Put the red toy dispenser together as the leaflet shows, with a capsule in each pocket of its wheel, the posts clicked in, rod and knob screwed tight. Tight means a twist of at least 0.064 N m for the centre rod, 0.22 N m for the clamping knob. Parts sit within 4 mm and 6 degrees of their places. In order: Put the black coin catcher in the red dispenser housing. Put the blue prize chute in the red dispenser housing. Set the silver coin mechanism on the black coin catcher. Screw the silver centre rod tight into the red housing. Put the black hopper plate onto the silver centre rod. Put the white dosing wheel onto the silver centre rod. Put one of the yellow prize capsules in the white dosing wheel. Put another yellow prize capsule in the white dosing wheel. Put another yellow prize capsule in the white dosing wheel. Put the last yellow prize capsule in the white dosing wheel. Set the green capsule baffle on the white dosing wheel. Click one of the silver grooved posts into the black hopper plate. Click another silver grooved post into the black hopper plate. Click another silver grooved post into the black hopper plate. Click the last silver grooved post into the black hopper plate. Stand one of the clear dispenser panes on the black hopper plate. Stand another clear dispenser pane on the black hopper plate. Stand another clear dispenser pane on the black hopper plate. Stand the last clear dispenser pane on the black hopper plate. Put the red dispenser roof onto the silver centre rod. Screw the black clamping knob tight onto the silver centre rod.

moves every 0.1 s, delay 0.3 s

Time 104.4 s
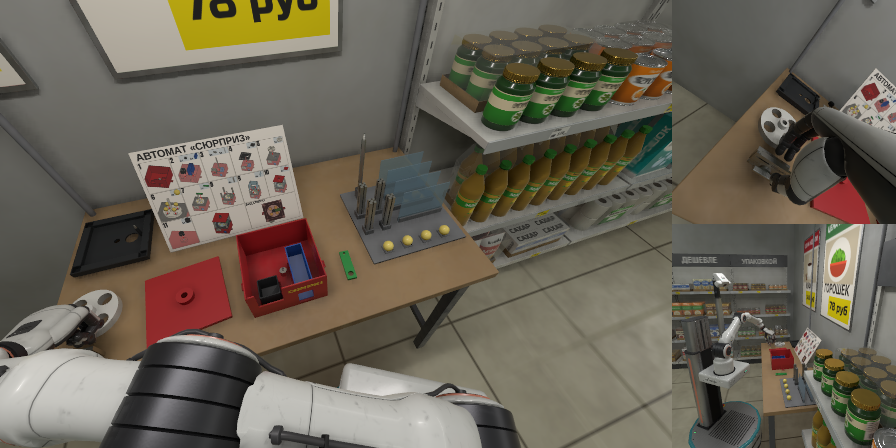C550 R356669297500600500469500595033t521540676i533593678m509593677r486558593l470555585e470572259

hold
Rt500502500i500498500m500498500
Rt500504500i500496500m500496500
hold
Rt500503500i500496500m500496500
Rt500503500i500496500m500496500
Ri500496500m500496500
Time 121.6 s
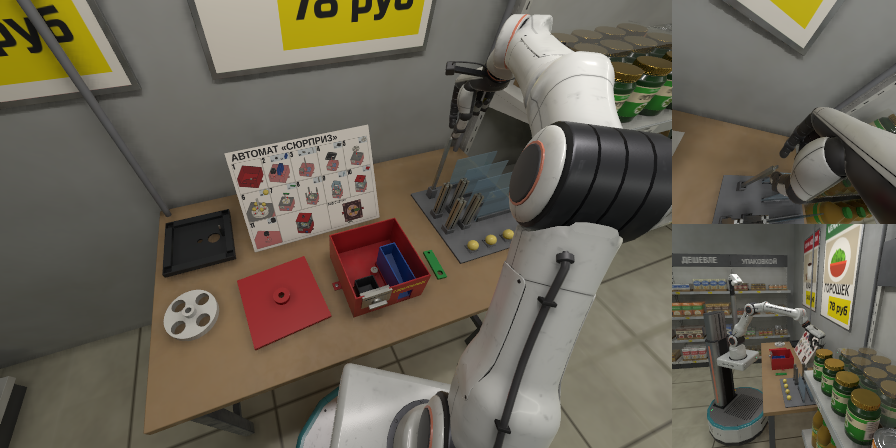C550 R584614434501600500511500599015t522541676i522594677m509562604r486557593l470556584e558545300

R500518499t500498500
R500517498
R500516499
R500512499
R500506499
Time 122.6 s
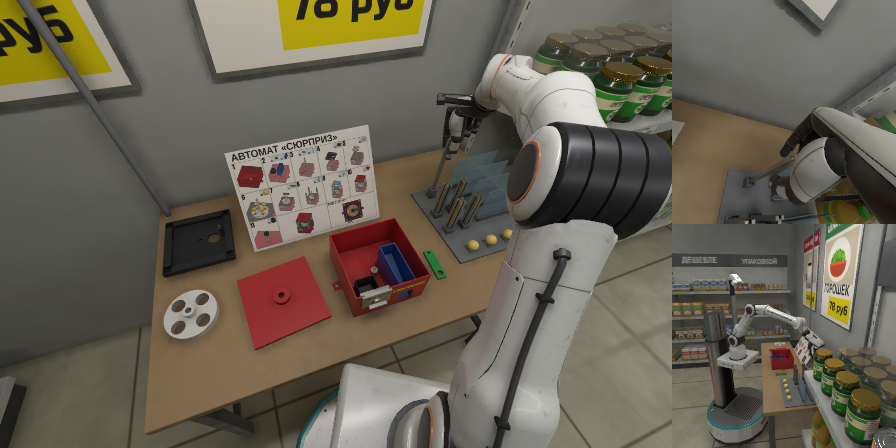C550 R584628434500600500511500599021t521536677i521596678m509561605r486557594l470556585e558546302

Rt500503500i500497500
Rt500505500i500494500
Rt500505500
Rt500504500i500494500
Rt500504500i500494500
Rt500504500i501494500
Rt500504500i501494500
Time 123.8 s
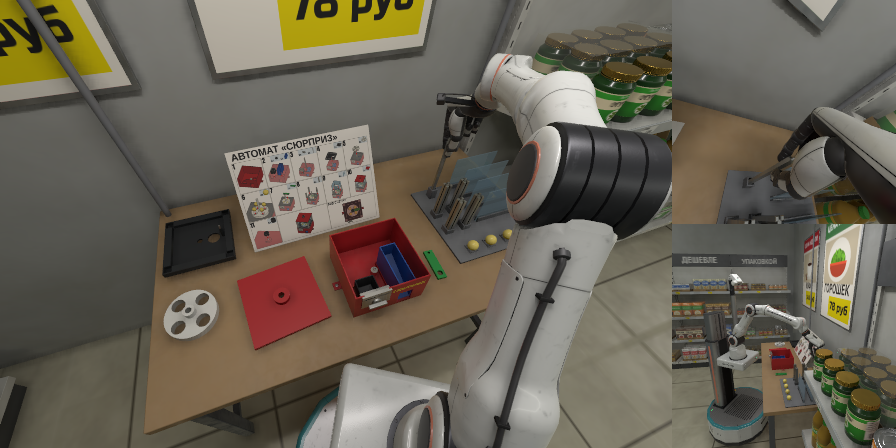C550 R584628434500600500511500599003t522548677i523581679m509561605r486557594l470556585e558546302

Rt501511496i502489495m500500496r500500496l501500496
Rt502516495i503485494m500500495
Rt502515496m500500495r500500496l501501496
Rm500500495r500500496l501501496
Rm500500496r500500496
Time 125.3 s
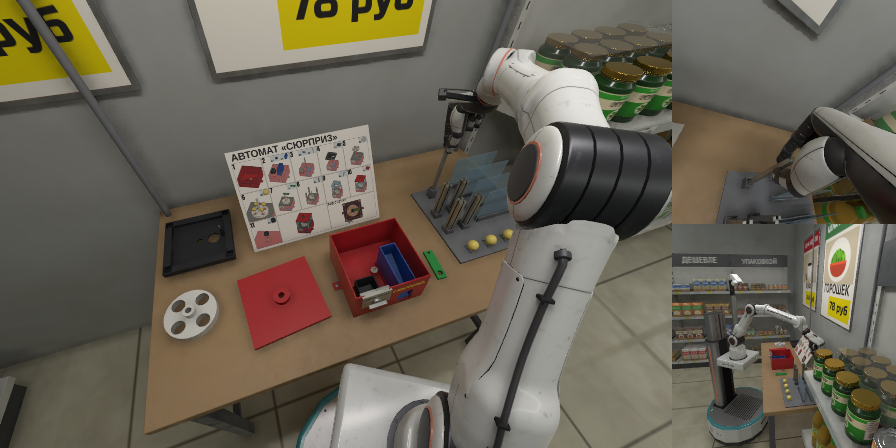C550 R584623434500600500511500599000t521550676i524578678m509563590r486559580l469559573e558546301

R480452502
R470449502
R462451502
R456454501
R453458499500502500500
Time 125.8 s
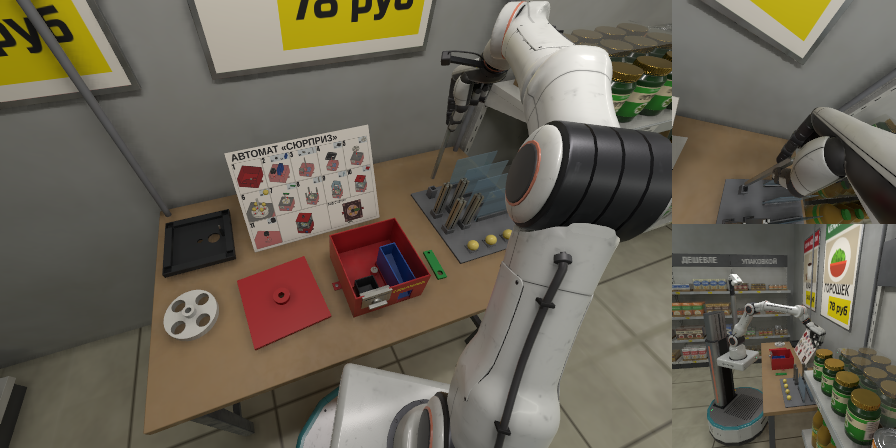C550 R578602435500600501511499599000t521550676i524578678m509564589r486560580l469560572e555545300

R449462496500506500500
R446465492499510500500t503514496r499501499
R445470486499513500500
R445476481500514500500
R447483472500514500500
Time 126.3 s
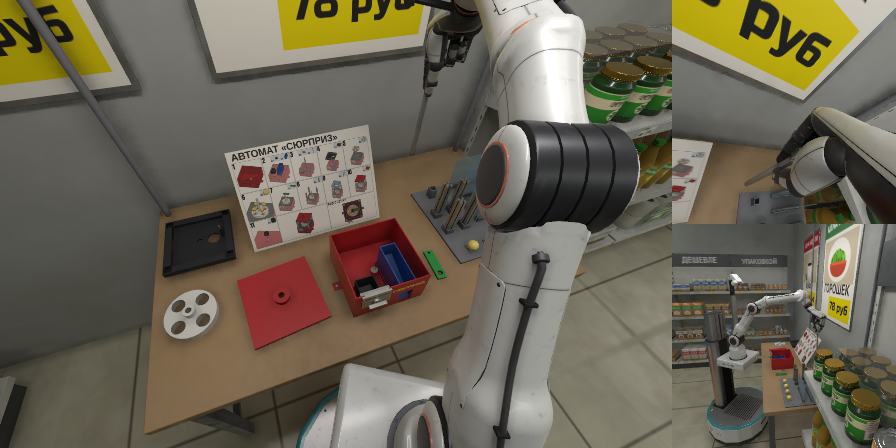C550 R552579435501600501517499598000t521550676i524578678m509564589r486560580l469560572e545545301

R450493464499514500500
R459504457499515500500
R467514451499515500500
R478522447499514500500
R487528446498514500500
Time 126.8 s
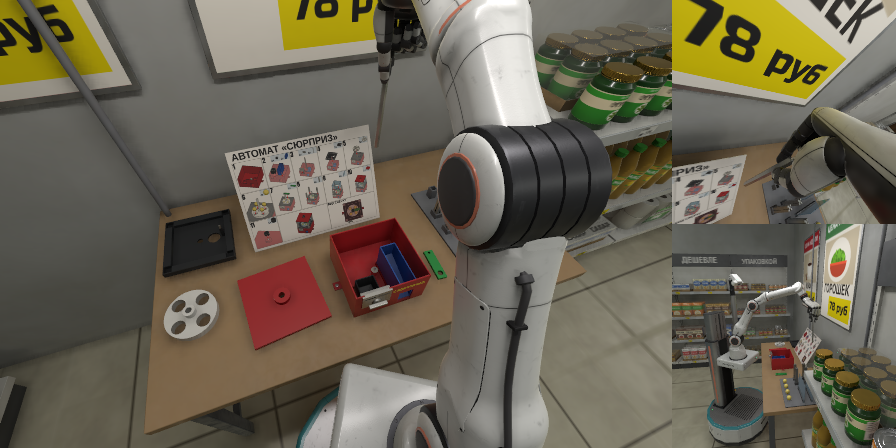C550 R524570421500600502543498590000t522550676i524578678m509564589r485561579l468560572e535538289

R495534445498515500500
R502537446498515500500
R507538448497515499500
R511540448497515499500
R514540451498514500500
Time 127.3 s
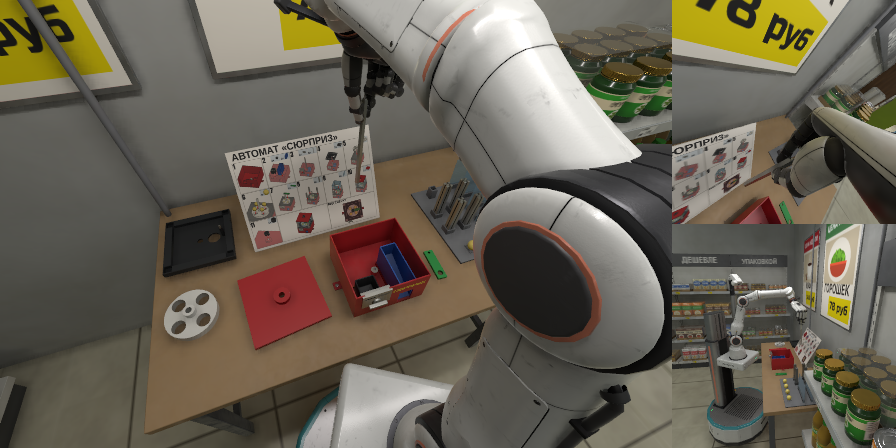C550 R515584393500600503567498574000t522550676i524578678m509564589r485561579l468560572e539531266

R517540453498514500500
R518540455497515499500
R518538459497514499500t504514495i502486495
R514529470498510500500
R511520480498506500500
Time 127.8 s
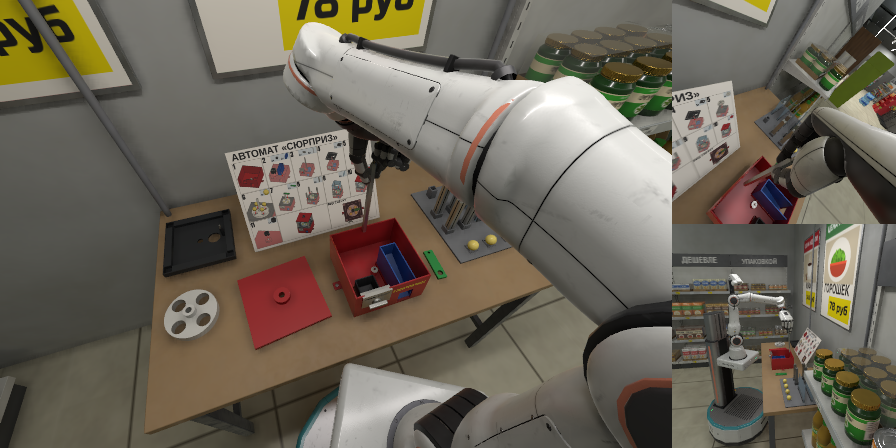C550 R522608364501600503586498550000t522550676i524578678m509564589r485561579l468560572e545530251

R506510490498503499500
hold
hold
hold
hold
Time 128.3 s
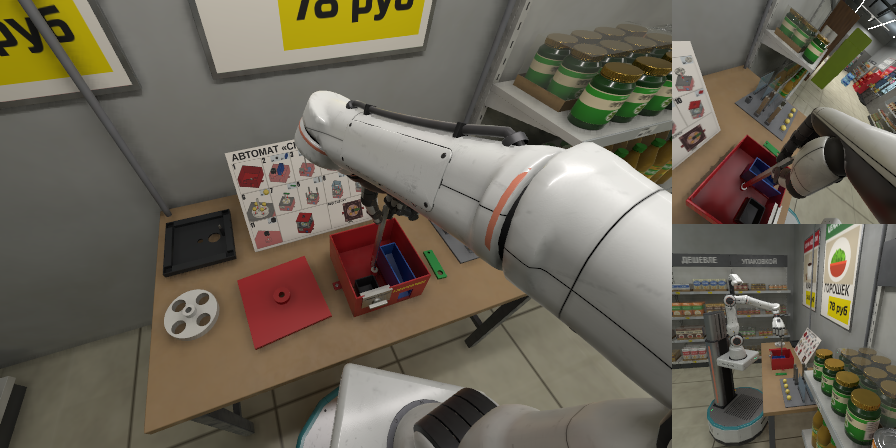C550 R527617355501600502591498541000t523550676i524578678m509564589r485561579l468560572e547530248

hold
R502500500
hold
R501500499
hold
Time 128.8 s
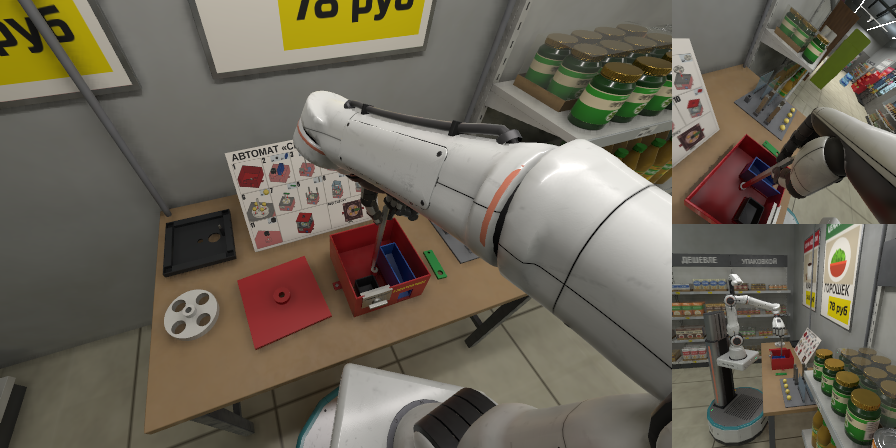C550 R527617355502600501591498541000t523550676i524578678m509564589r485561579l468560572e547530248

hold
hold
R501501500
R501503500
hold
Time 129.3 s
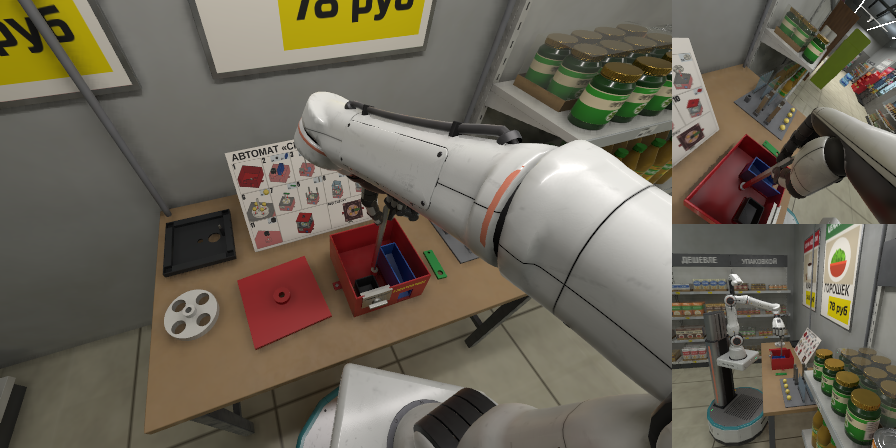C550 R527617355502600501591498541000t523550676i524578678m509564589r485561579l468560572e547530248

R501501499
R501502499
R501504499
R501505500
R501505500
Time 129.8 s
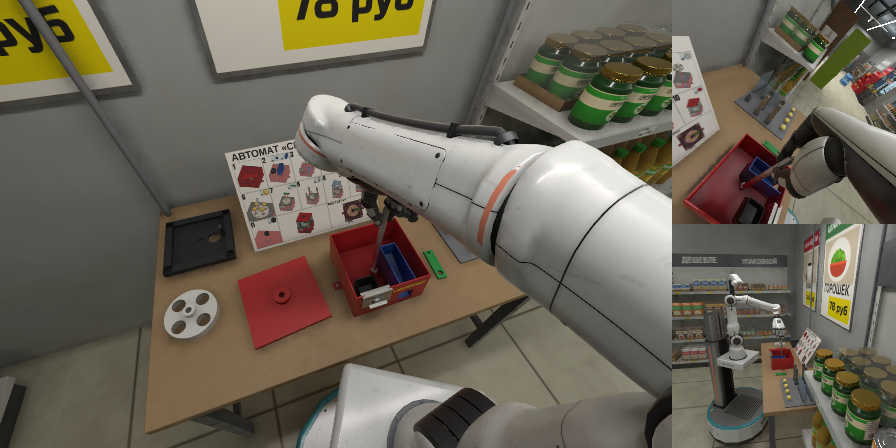C550 R527619355502600501591498541000t523550676i524578678m509564589r485561579l468560572e547530248

R501499499
hold
hold
hold
hold
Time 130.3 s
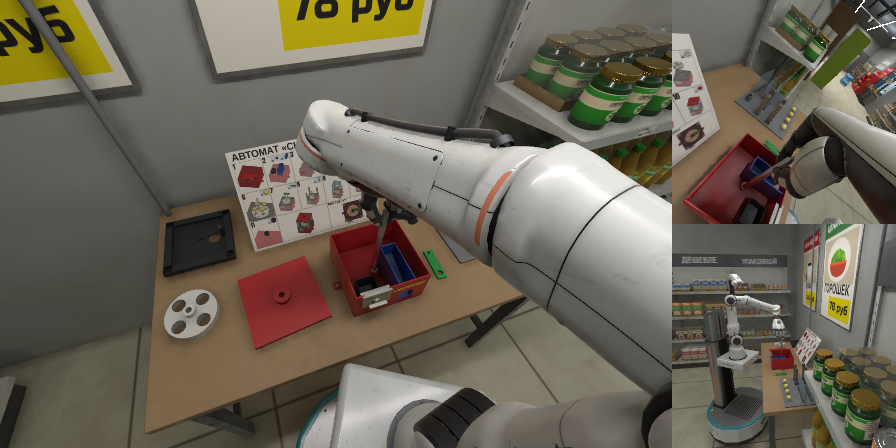C550 R527620355501600501591498541000t523550676i524579678m509564589r485561579l468560572e547530248

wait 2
R501498500
R501497500
R500497500501501500500
R499498500502501499500
hold
R501500499
R501502499t502513496
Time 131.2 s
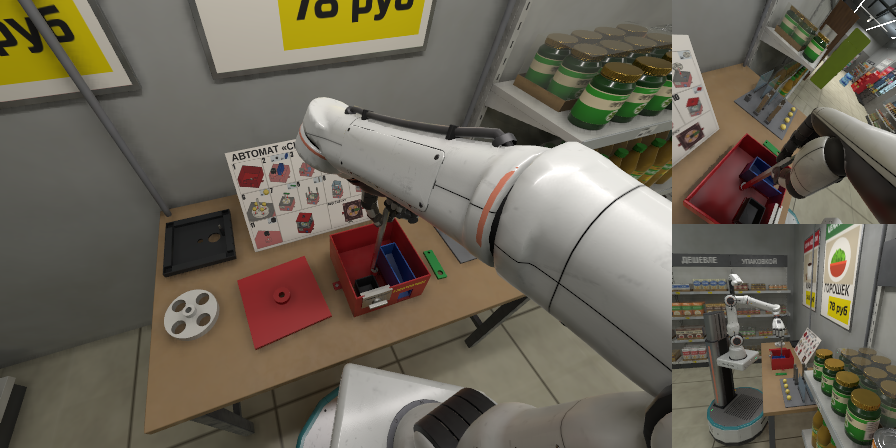C550 R527619356502600502592498540000t523550676i524579678m509564589r485561579l468560572e547530249

R501504499
R501505500
R501499499
R501499499
hold
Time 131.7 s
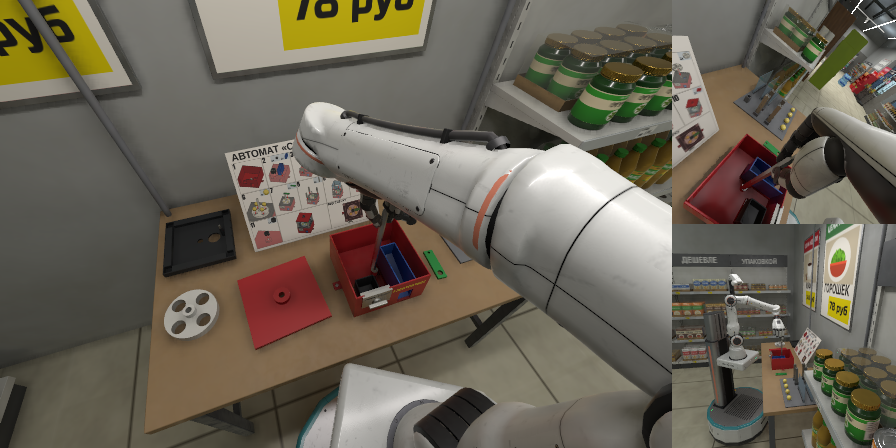C550 R527620356502600503592497540000t523550676i524578678m509564589r485561579l468560572e547530249

hold
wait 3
R501498500
R501497500
R500497500500499500500
R500498499
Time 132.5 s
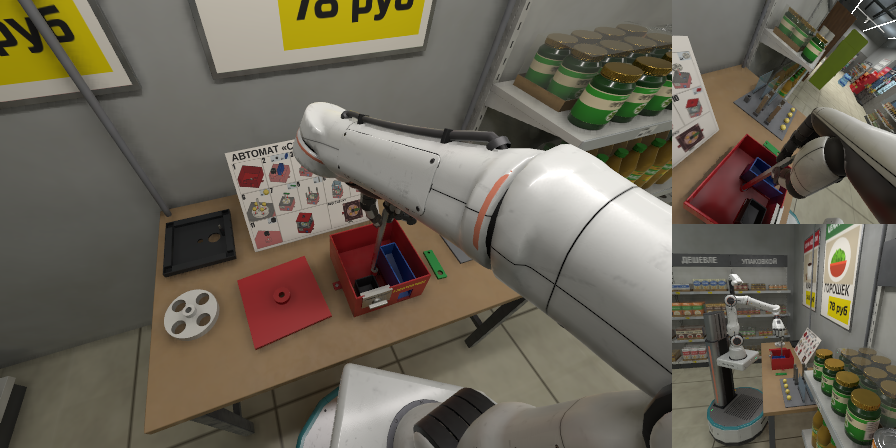C550 R527620355502600502592497540000t523550676i524579678m509564589r485561579l468560572e547530249

hold
hold
R501502500
R501504500
R501505500
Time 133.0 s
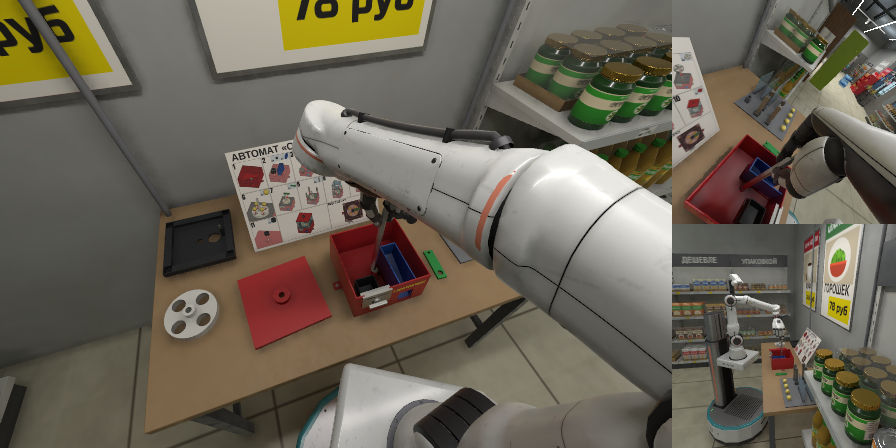C550 R527619355503600502591497541000t523550676i524579678m509564589r485561579l468560572e547530248

R501499499
hold
hold
hold
hold
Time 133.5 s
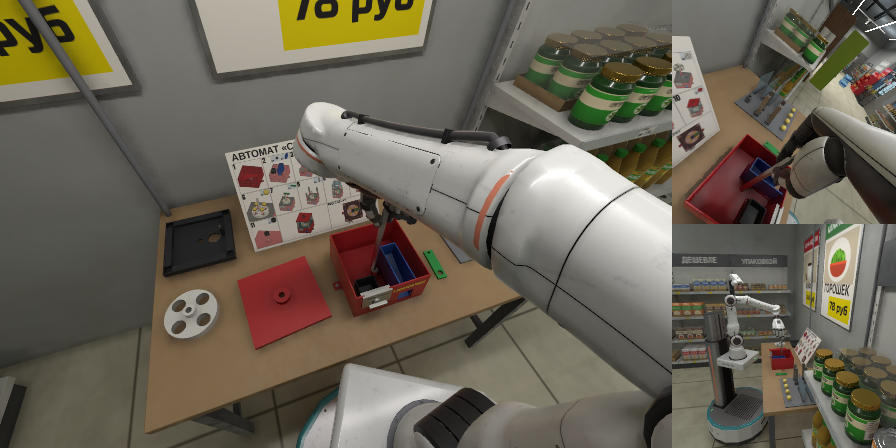C550 R527620355502600502591497541000t523550676i524579678m509564589r485561579l468560572e547530248

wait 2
R500498500
R500497499
R501497499499500499500
R502498499
R502499500
R502500499
R501502499
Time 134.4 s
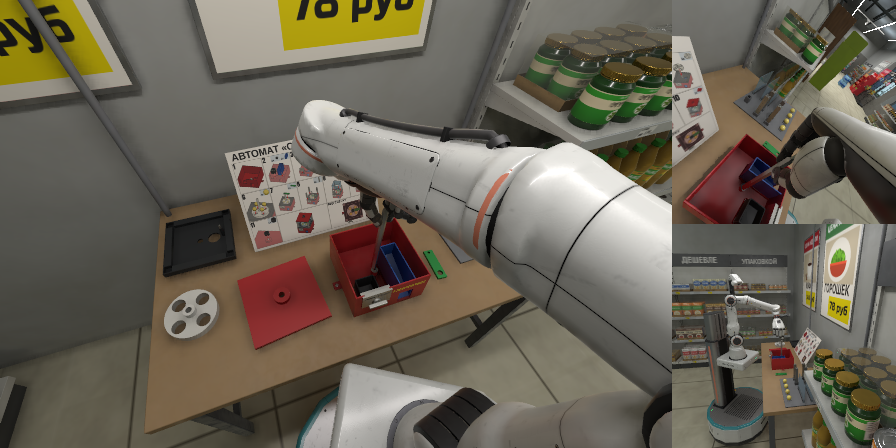C550 R527619355503600502591496541000t523550676i524579678m509564589r485561579l468560572e546530249

R501504500
R501505500
R501499499
hold
hold
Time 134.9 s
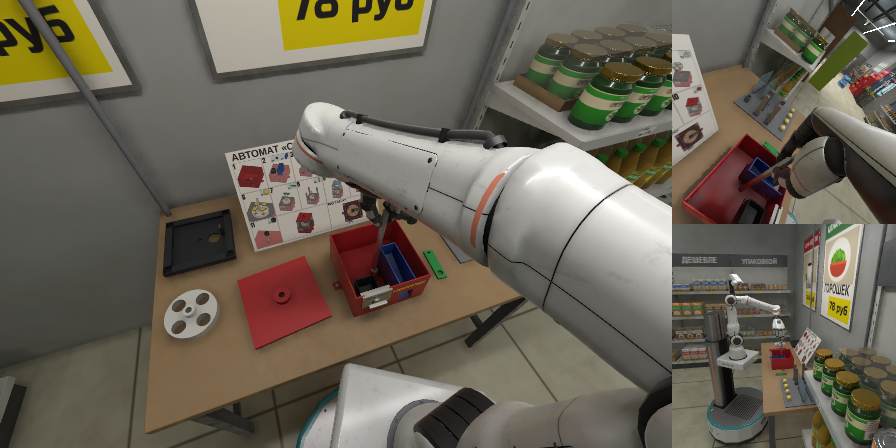C550 R527620356503600502591496541000t523550676i524578678m509564589r485561579l468560572e546530249

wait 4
R501498500
R501497500
hold
R501498499
R501499499501500501500
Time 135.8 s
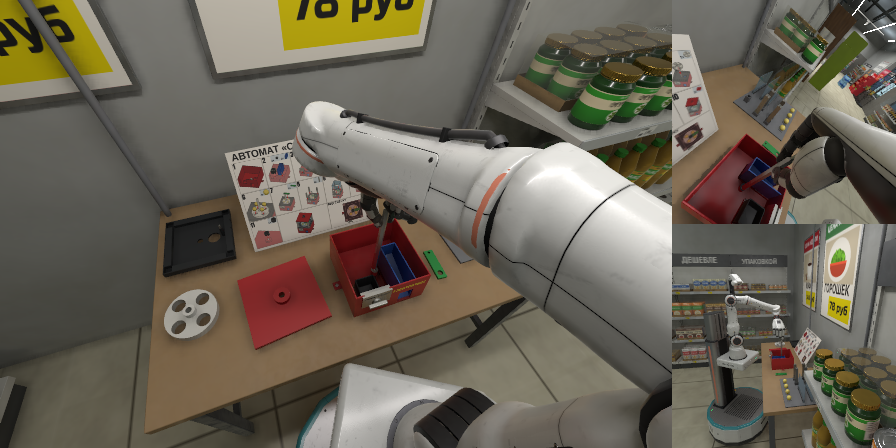C550 R527619355503600501591496541000t523550676i524579678m509564589r485561579l468560572e546530249

hold
R501502500
R500504500
R500505500
R501499499
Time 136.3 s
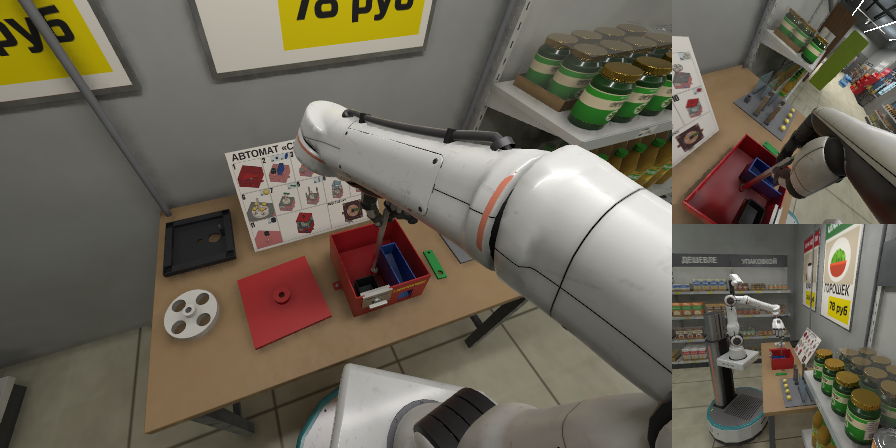C550 R527619355503600502591497541000t523550676i524579678m509564589r485561579l468560572e547530248

hold
hold
hold
hold
hold
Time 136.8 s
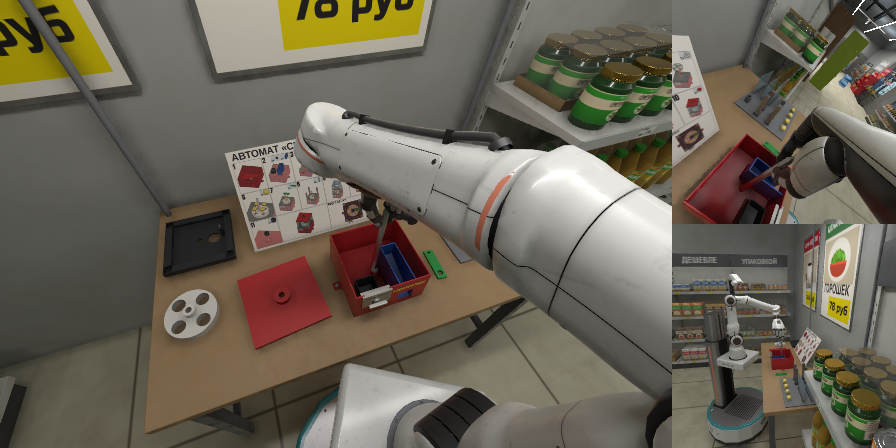C550 R527620355503600502591497541000t523550676i524579678m509564589r485561579l468560572e547530248

hold
R501498500
R501497500
hold
R501498499
R501499499499501500500
hold
R501502500500500500500
R501504499
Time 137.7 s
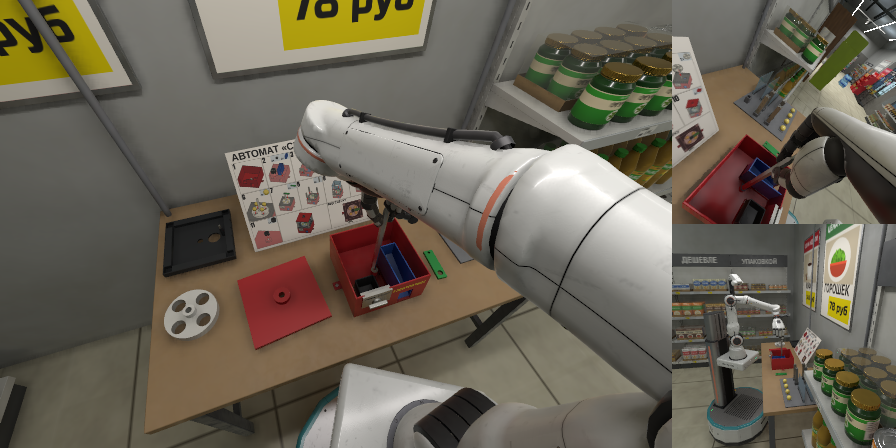C550 R527619355503600502591497540000t523550676i524579678m509564589r485561579l468560572e547530249

R501505499
R501499499
hold
hold
hold
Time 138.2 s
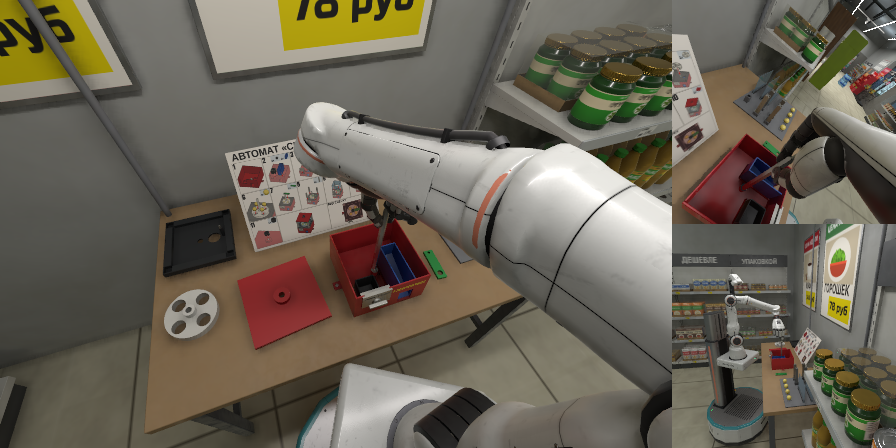C550 R527620355503600502591497540000t523550676i524579678m509564589r485561579l468560572e547530249

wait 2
R500499500
R500498500
R500497500
R499497499500500499500
R498498499
hold
R500500500
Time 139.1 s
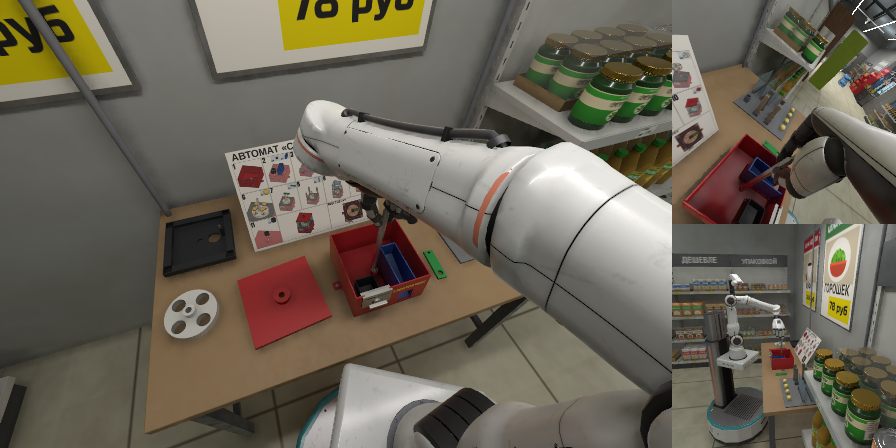C550 R527619355503600502591497540000t523550676i524579678m509564589r485561579l468560572e546530249

R500502499
R501504499
R501505499501499500500
R501499499500500500500
hold
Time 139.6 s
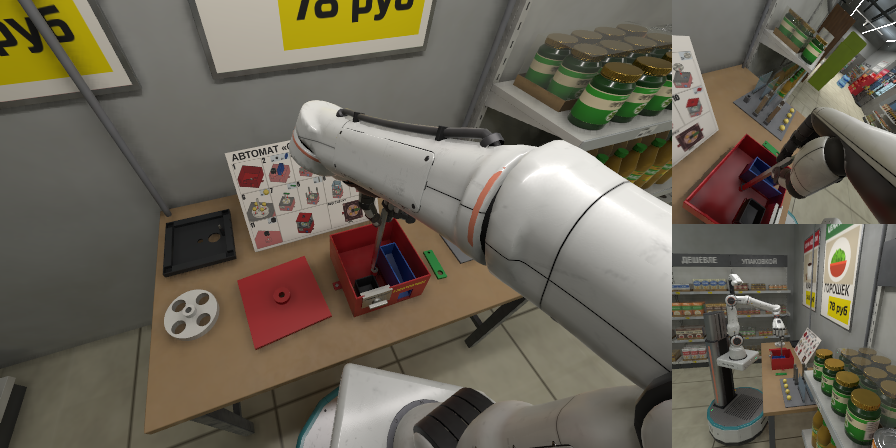C550 R526620355504600502591496540000t523550676i524579678m509564589r485561579l468560572e546530250

hold
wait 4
R501498500
R501497500
R502497500
R504498500501499501500
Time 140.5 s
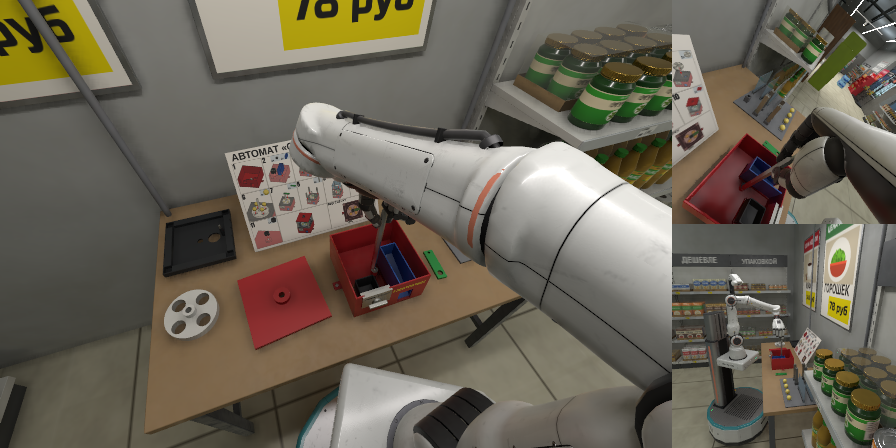C550 R526620355504600502591496540000t523550676i524579678m509564589r485561579l468560572e546530249

hold
hold
R501501500
R501504500
R501505500
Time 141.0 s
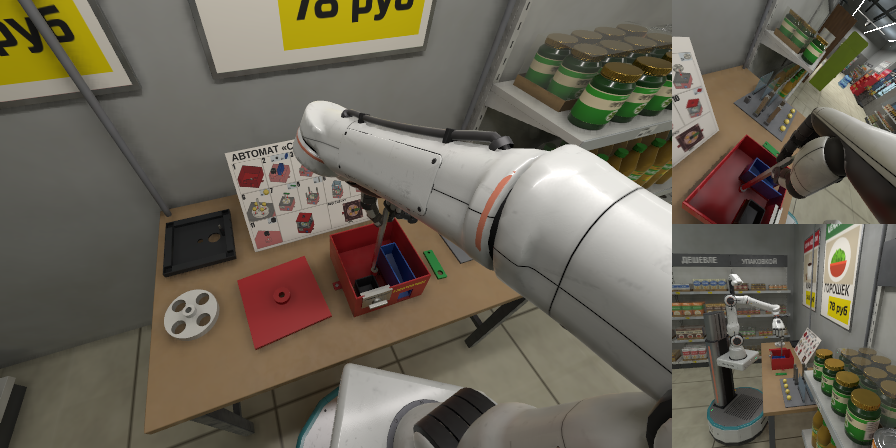C550 R527619355503600502591496541000t523550676i524579678m509564589r485561579l468560572e547530248

R501499499
R501499499
hold
hold
hold
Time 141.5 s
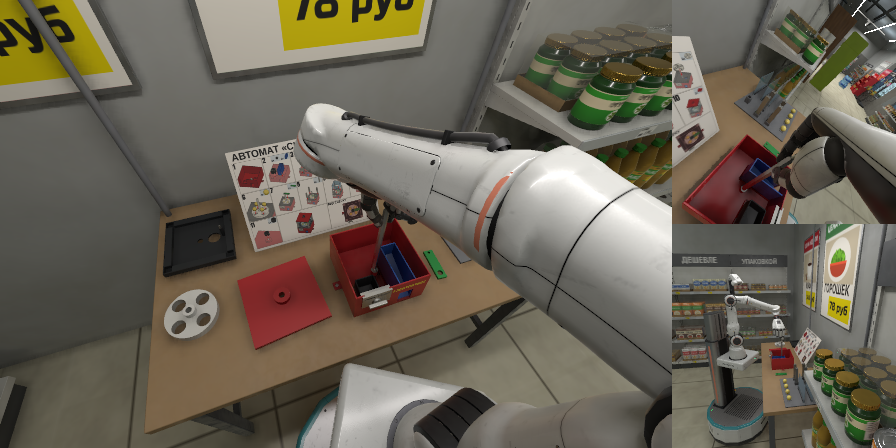C550 R527620356503600503591496541000t523550676i524579678m509564589r485561579l468560572e547530248

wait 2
R501499499
R501497499t502512497i502485495
R499497500
R497497500500501499500
R498499499
hold
R501502499
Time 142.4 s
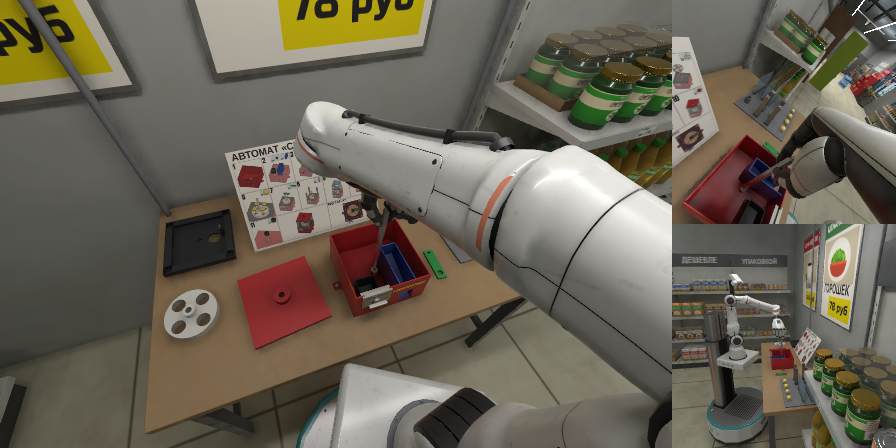C550 R527619356503600503591496541000t522549676i524578678m509564589r485561579l468560572e546530249

R500504500
R500505500
R501499499
hold
hold
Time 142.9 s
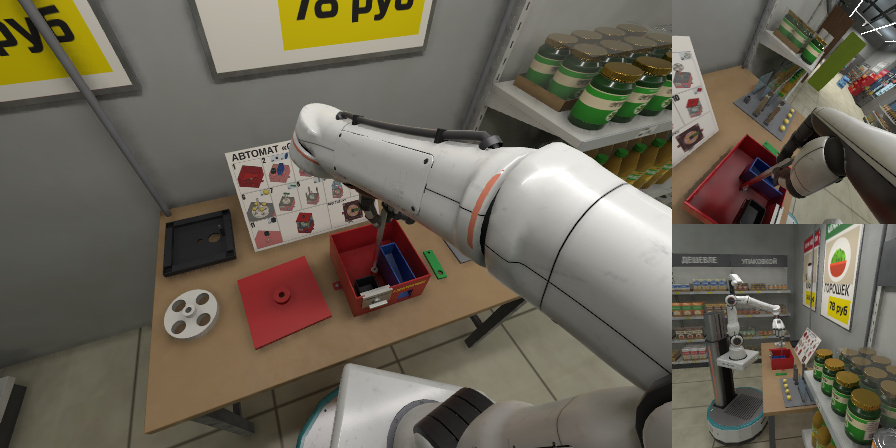C550 R526620356504600503591495540000t522549676i524578678m509564589r485561579l468560572e546530250

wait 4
R501498500
R501497500
R503497500499500502500
R505498500
R504499500499499501500
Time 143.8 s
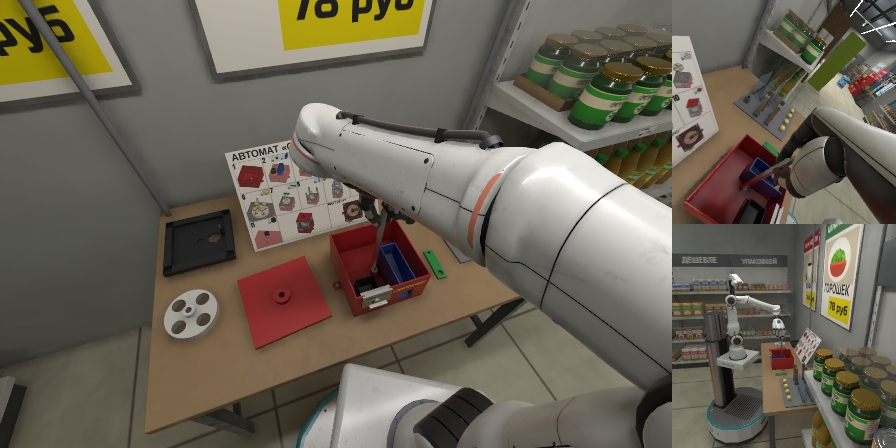C550 R526619356504600502591495540000t522549676i524578678m509564589r485561579l468560572e546530249

R502500499
R501502499
R501504499
R500505500
R501499499
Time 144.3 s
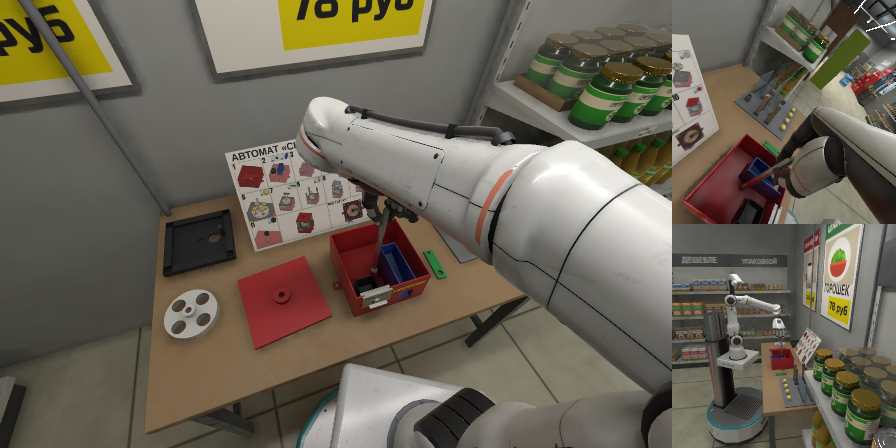C550 R528619356502600501591498541000t522549676i524578678m509564589r485561579l468560572e547530249

hold
hold
hold
R500499500
hold
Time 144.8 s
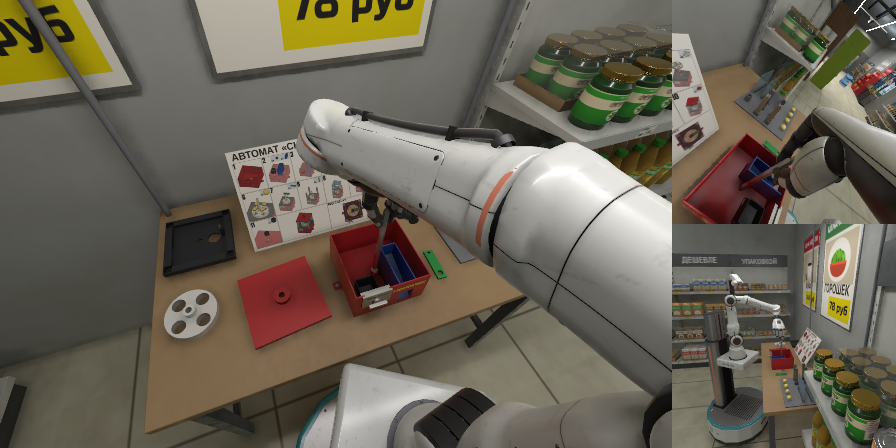C550 R528620355502600501591498541000t522549676i524578678m509564589r485561579l468560572e547530249

hold
R501497500
R501496500
R501497500500501501500
hold
R500499500
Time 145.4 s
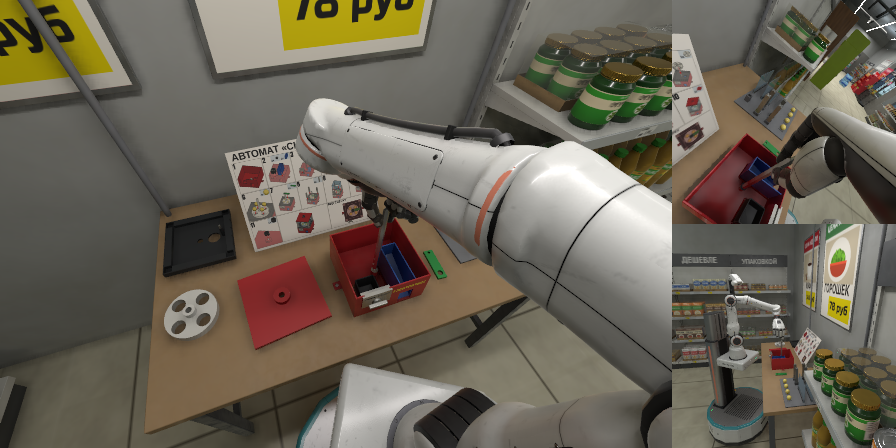C550 R528619356502600501591498541000t522549676i524578678m509564589r485561579l468560572e547530249

R500500500
R501502500
R501504499
R501505499
R501499499
